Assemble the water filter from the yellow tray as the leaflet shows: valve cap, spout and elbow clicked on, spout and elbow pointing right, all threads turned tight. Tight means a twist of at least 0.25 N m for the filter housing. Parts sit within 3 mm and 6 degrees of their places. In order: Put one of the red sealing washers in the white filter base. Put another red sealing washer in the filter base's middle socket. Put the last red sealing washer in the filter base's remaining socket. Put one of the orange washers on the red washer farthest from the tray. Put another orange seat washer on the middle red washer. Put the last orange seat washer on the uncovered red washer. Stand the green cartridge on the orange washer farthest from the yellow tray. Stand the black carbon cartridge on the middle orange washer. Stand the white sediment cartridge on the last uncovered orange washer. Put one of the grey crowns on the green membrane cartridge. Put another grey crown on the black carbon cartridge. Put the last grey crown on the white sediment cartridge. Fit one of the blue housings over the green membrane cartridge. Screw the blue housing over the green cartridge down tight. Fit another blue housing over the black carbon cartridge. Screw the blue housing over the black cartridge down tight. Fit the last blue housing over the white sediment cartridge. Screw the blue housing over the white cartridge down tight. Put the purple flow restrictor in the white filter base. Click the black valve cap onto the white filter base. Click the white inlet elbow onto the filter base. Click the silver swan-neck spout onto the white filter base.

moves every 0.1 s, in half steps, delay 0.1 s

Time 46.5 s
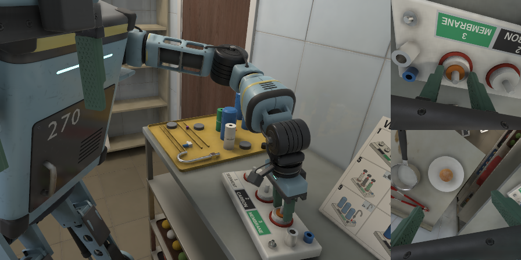C526 R475528306499600501529500596110e402474278 L561619383513599504477499597039e529545452

L500414537
L502416560
L502426576500500502500
L504442589
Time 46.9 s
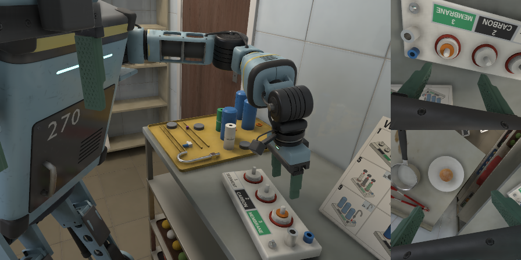C526 R475527306499600501529499596110e402474278 L561602391514599504477500597076e529535462

L504454599499498504500
L503466603e477478589
L503472605501500504500
L502480607501500504500
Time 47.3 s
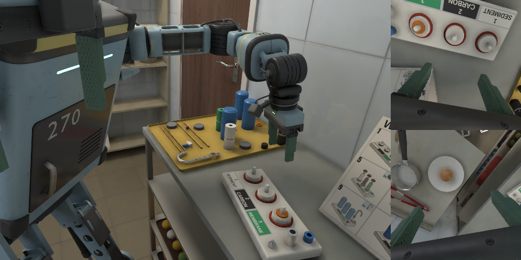C526 R475528306499600501529499596110e402474278 L562591412512599503476500597076e525529481

L502486609499498504500
L502490607499498504500
L504492609499498504500
L504496609499498504500
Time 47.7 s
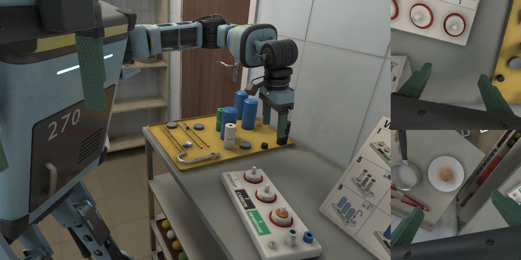C526 R475527306499600501529499596110e402474278 L562587436509600502476500597076e516529500

L502498609499498504500
L502500607501500504500e452500555
L504500609501500504500e451500551
L504500607499498504500e454504544
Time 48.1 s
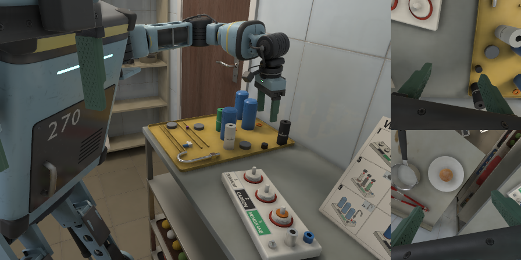C526 R475527306499600501529499596110e402474278 L563587460506600502475500597076e505530514

L504500609499498504500
L504502609499498504500
L502502609499498504500
L502500609499498504500
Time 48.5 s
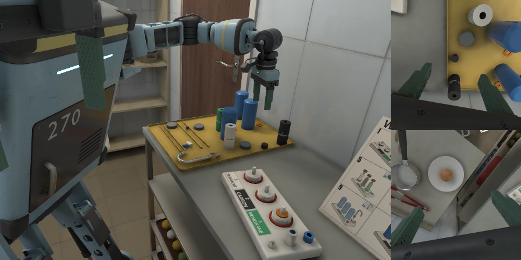C526 R475527306499600501529499596110e402474278 L564587484504600501474500597076e495531523

L504500607
L504502607502500502500
L502504607502500502500
L503512605500498502500
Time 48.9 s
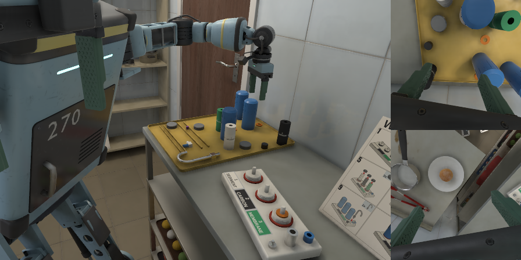C526 R475527306499600501529499596110e402474278 L564587508501600500473500596076e489533528

L503522595500498502500
L503532564
L502536531
L502524511
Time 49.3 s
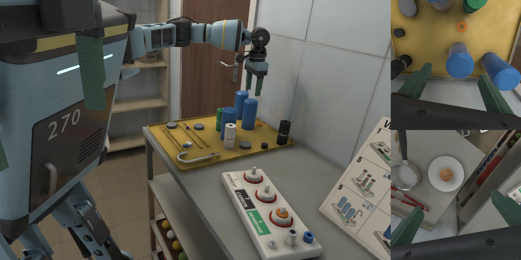C526 R475527306499600501529500596110e402474278 L565591528500600499472500596076e488534528

hold
hold
hold
L500518500
L500534500
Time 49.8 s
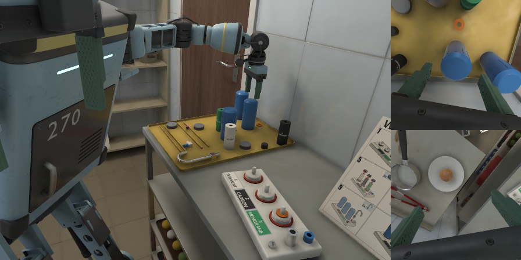C526 R475527306499600501529500596110e402474278 L565594529500600500473500596076e488535528

L500542500
L502544500
L502542500
L500536500e509498496
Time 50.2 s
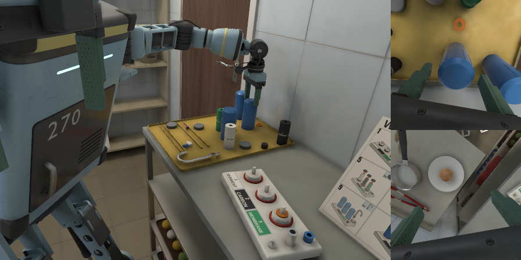C526 R475527306499600501529500596110e402474278 L565603529500600500472500596076e489536528

L500528500e505498497
L500518500
L498512500
hold
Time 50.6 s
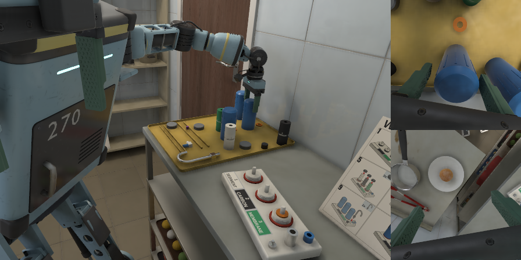C526 R475528306499600501529500596110e402474278 L565610529500600500472500596076e490537527

L500500500
L500500500500500500472
hold
hold
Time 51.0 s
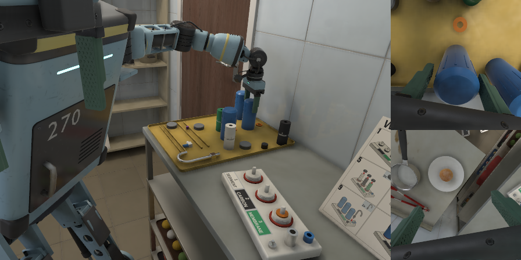C526 R475527306499600501529500596110e402474278 L565610529500600500472500596063e490537527

hold
hold
hold
L498482502
L491464506
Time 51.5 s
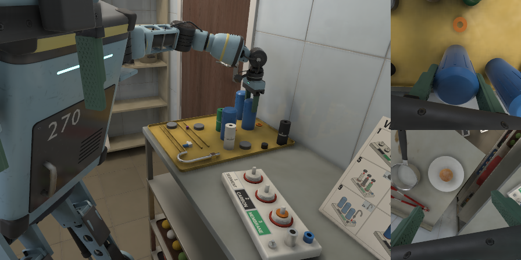C526 R475528306499600501529500596110e402474278 L565610529500600500472500596057e490537527

L467464522
L440476541
L423488553
L421498557
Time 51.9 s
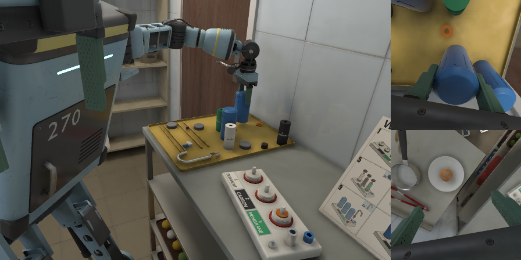C526 R475527306499600501529499596110e402474278 L556603536500600500472500596057e482536532

L426508552
L436514544
L457520528
L479524514
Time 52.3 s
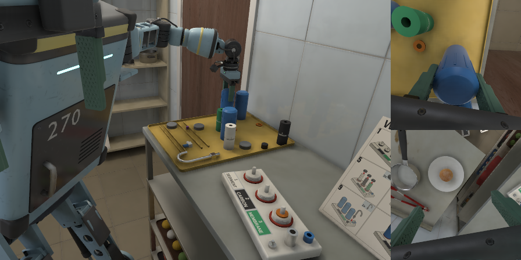C526 R475527306499600501529499596110e402474278 L541605546500600500472500596057e466536537

L493522505
L500520502500500500510
hold
L500502500
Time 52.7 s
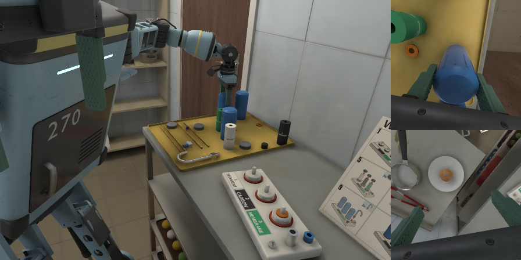C526 R475527306499600501529500596110e402474278 L539610547500600500473500596067e465536537

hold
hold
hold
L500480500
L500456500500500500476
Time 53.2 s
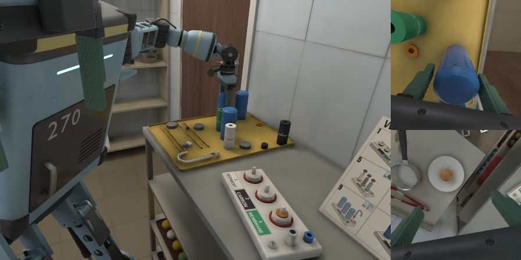C526 R475527306499600501529500596110e402474278 L539609547500600500473500596067e465536537

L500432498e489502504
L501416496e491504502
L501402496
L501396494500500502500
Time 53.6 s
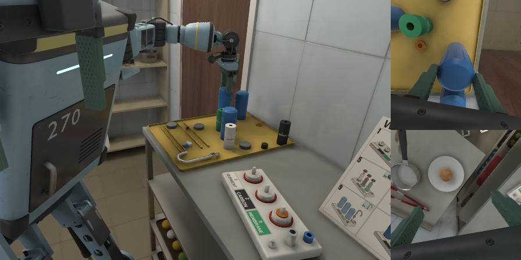C526 R475527306499600501529500596110e402474278 L539593547500600500473500596057e462536538

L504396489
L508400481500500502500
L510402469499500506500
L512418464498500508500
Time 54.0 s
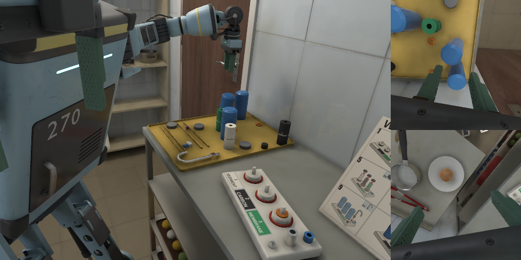C526 R475527306499600501529500596110e402474278 L540570544499600500473500596043e465535537

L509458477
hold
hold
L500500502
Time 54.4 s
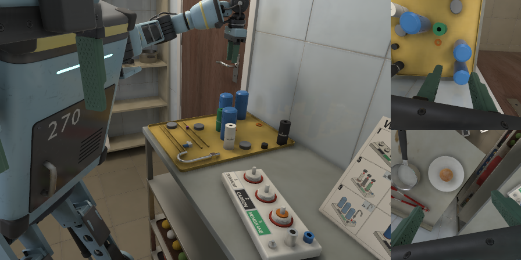C526 R475528306499600501529500596110e402474278 L542562540496600499472500596043e471533536

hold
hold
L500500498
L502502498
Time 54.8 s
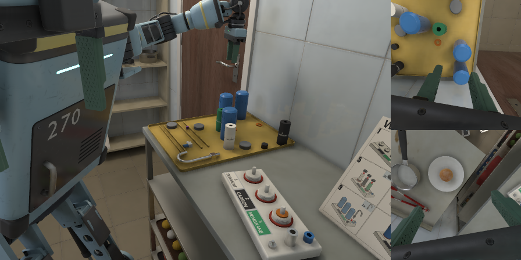C526 R475528306499600501529500596110e402474278 L542562540496600499473500596043e471533536

L516514499500498498500
L533530499501496496500
L550548496501494494500
L564560495502492492500
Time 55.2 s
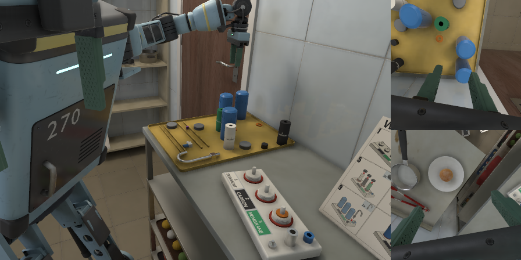C526 R475527306499600501529500596110e402474278 L547566539498600499471500596043e473533535

L568568496504490491500
L568572496504490489500
L566576497504490489500
L564578497504490489500
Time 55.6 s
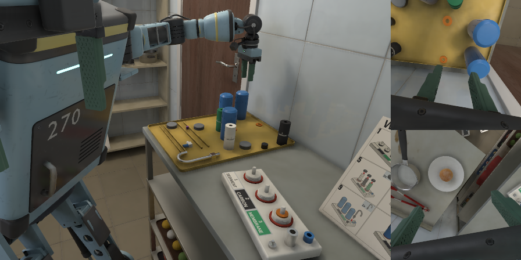C526 R475527306499600501529500596110e402474278 L562582539505600502464500593043e481533532

L560580496504492491500
L554582497504492493500
L547586498504494493500
L539588498501496494500
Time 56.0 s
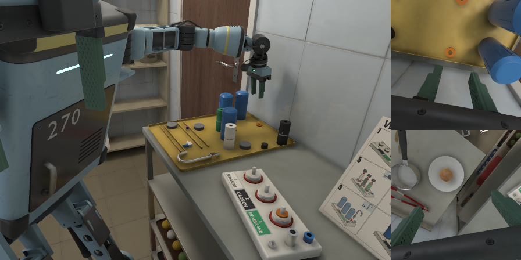C526 R475527306499600501529500596110e402474278 L574600538510599505458500591043e491537526

L529590498501496496500
L520584500
L512568500e524522474
L504546501
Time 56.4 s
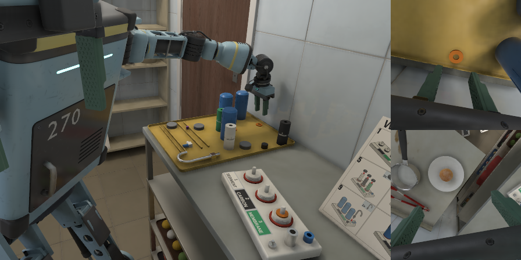C526 R475527306499600501529500596110e402474278 L580619538512599506456500590043e499544519

L502522500
L500508500
hold
hold
L498520500
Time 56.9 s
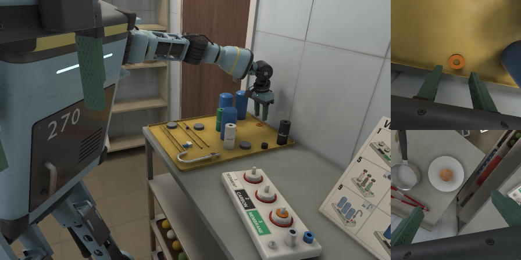C526 R475527306499600501529500596110e402474278 L580624538512599506456500590043e501546517

L498538498
L500538498
L500526500
L500514500
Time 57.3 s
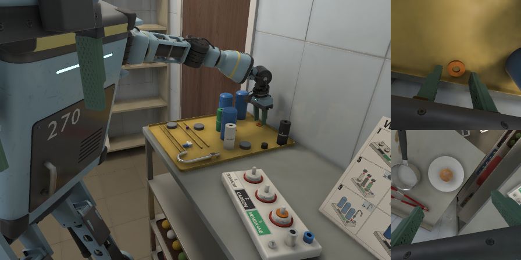C526 R475528306499600501529500596110e402474278 L580630537512599506456500590043e503549515

hold
hold
L500500500500500498480
hold
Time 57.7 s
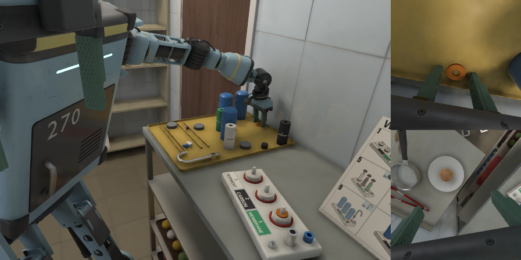C526 R475527306499600501529500596110e402474278 L580631537512599506456500590043e503550515

hold
hold
hold
hold
L500478500500500500496
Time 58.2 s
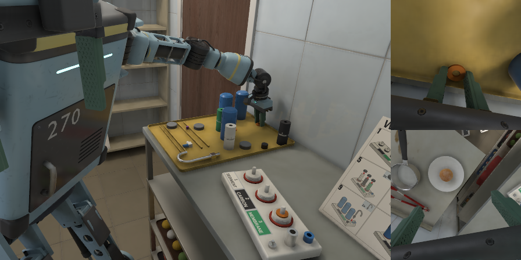C526 R475527306499600501529500596110e402474278 L580632537513599506456500590027e503550515

L499454496
L496432481
L493422464
L488426440
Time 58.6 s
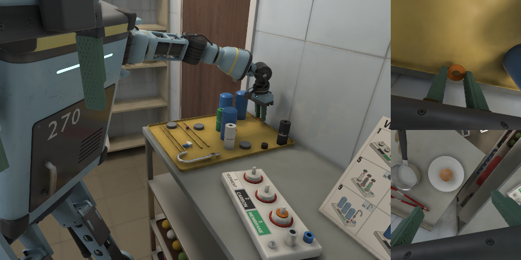C526 R475527306499600501529500596110e402474278 L579623536513599506456500590027e499545519

L484440419500502502500
L483458406
L484470399
L483478394
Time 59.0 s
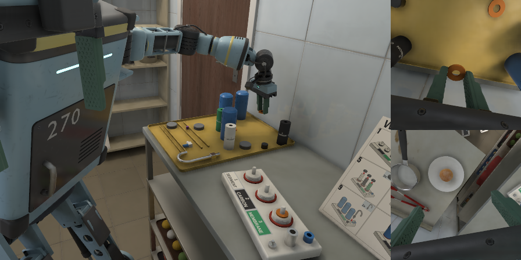C526 R475527306499600501529500596110e402474278 L576609519513599506457500590027e494539524

L481486394
L481492394500502500500e512494490
L481496394e522494484
L482498392
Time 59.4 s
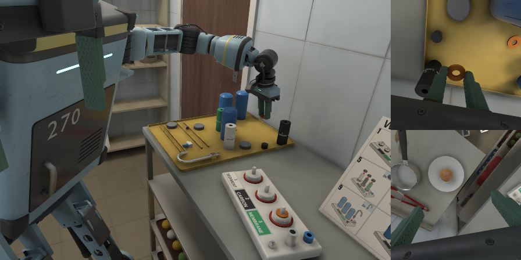C526 R475527306499600501529500596110e402474278 L572605496513599507457500590027e495539523

L481502394
L481500394498502500500
L481500396
L481500394500502502500
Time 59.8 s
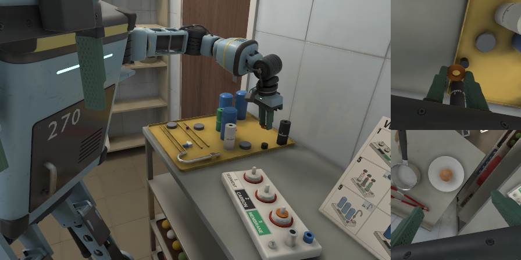C526 R475527306499600501529500596110e402474278 L568605472513599506458500591027e502539518

L481500394e545500450
L483500394500502500500e544498446
L483500394e543502442
L481502394
